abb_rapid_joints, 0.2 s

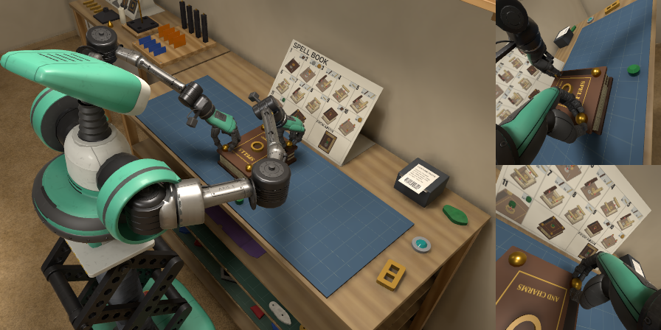R joints 92 26 -90 81 51 -73 70, 631 -71 91, 0 -1 -100, 99 -14 0, 19, tips 15 30 124, 24 63 125, 6 65 124, -10 41 57, -22 41 51. L joints 113 47 -114 120 70 -44 39, 454 50 91, 0 3 -100, -72 69 2, 19, tips 15 -30 124, 23 -64 125, 6 -64 125, -10 -42 56, -22 -41 51. Torso joints 259. Base. Camera -193 -859 1081, 46 56 -70, 77 -63 0
T_ROB_R: MoveAbsJ [91.6,25.9,-90.3,81.4,51.3,-72.7,69.9], vmax, fine, tool0;
T_ROB_R: g_MoveTo 18.9;
T_ROB_R: Set_thumb [15.3,30.3,123.6];
T_ROB_R: Set_index [24.0,63.2,124.5];
T_ROB_R: Set_middle [6.0,65.3,124.5];
T_ROB_R: Set_ring [-10.2,40.9,56.6];
T_ROB_R: Set_little [-21.6,41.4,51.3];
T_ROB_L: MoveAbsJ [112.7,46.6,-114.3,120.4,69.7,-44.2,39.3], vmax, fine, tool0;
T_ROB_L: g_MoveTo 18.8;
T_ROB_L: Set_thumb [15.1,-30.4,124.2];
T_ROB_L: Set_index [23.3,-64.0,125.1];
T_ROB_L: Set_middle [6.3,-64.4,125.2];
T_ROB_L: Set_ring [-10.4,-42.2,56.2];
T_ROB_L: Set_little [-21.8,-41.4,51.1];
Set_torso [258.7];
Set_base [0.0,0.0,0.0];

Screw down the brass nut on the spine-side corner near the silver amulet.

T_ROB_R: MoveAbsJ [91.3,19.1,-89.6,75.0,48.8,-84.9,85.5], vmax, fine, tool0;
T_ROB_R: g_MoveTo 4.0;
T_ROB_R: Set_thumb [15.8,38.5,121.1];
T_ROB_R: Set_index [22.9,60.3,123.8];
T_ROB_R: Set_middle [5.9,60.5,122.8];
T_ROB_R: Set_ring [-10.3,41.9,56.2];
T_ROB_R: Set_little [-21.1,41.2,51.8];
T_ROB_L: MoveAbsJ [110.6,48.0,-112.7,114.9,90.5,-38.9,3.6], vmax, fine, tool0;
T_ROB_L: g_MoveTo 4.1;
T_ROB_L: Set_thumb [15.4,-39.7,121.5];
T_ROB_L: Set_index [22.4,-57.8,123.3];
T_ROB_L: Set_middle [6.3,-58.8,122.8];
T_ROB_L: Set_ring [-10.2,-42.1,56.5];
T_ROB_L: Set_little [-21.3,-41.3,51.3];
Set_base [-0.1,0.0,0.0];
